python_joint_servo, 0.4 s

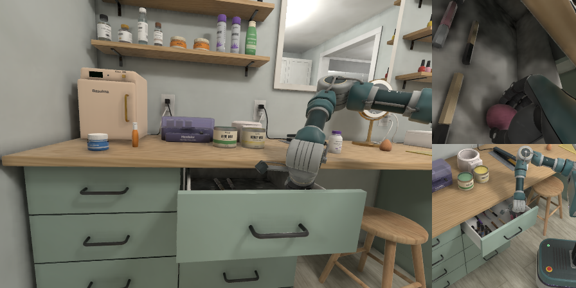R joints 103 8 -123 106 -91 95 -24, 429 -27 632, -16 -7 -99, 42 -91 0, 39, tips 15 19 125, 21 73 126, 4 74 125, -12 72 122, -27 74 109. Torso joints 436. Camera 304 557 915, 59 -79 -16, -80 -60 5
arm.servo_j([1.797, 0.133, -2.147, 1.847, -1.583, 1.650, -0.417])
arm.gripper.move(0.039)
arm.move_thumb(0.015, 0.019, 0.125)
arm.move_index(0.021, 0.073, 0.126)
arm.move_middle(0.004, 0.074, 0.125)
arm.move_ring(-0.012, 0.072, 0.122)
arm.move_little(-0.027, 0.074, 0.109)
torso.move(0.436)

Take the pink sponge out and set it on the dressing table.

arm.servo_j([1.809, 0.134, -2.136, 1.856, -1.570, 1.659, -0.416])
arm.gripper.move(0.032)
arm.move_thumb(0.015, 0.024, 0.123)
arm.move_index(0.021, 0.069, 0.125)
arm.move_middle(0.004, 0.072, 0.124)
arm.move_ring(-0.012, 0.067, 0.122)
arm.move_little(-0.027, 0.069, 0.109)
